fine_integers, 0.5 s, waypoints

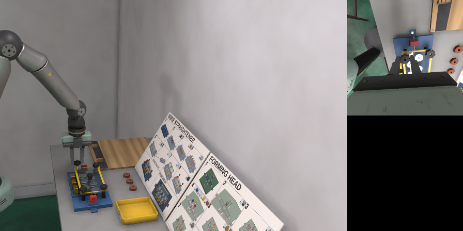R 308 -256 82, 0 0 -100, 59 -80 0, 26. Base. Camera -945 -993 807, 91 25 -33, 29 -96 7
30796,-25564,8152,-29821,-9824,30,2628,0,0,0

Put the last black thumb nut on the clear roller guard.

30870,-25483,7070,-29826,-9803,30,1286,0,-1,-2
